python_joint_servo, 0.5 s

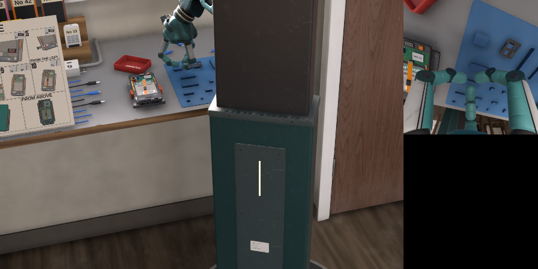R joints -47 10 88 36 -78 118, 300 328 44, -1 1 -100, 30 -95 -1, 17, tips 0 -17 136, 14 8 137, -14 8 137. Torso joints 821. Base. Camera -1395 -237 979, 80 24 -55, 26 -96 -5
arm.servo_j([-0.816, 0.168, 1.539, 0.623, -1.365, 2.059])
arm.gripper.move(0.017)
arm.move_thumb(0.000, -0.017, 0.136)
arm.move_index(0.014, 0.008, 0.137)
arm.move_middle(-0.014, 0.008, 0.137)
torso.move(0.821)
base.move(0.000, 0.000, 0.000)

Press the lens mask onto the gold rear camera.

arm.servo_j([-0.653, 0.233, 1.438, 0.537, -1.212, 2.234])
arm.gripper.move(0.014)
arm.move_thumb(0.000, -0.015, 0.136)
arm.move_index(0.013, 0.007, 0.137)
arm.move_middle(-0.013, 0.007, 0.137)
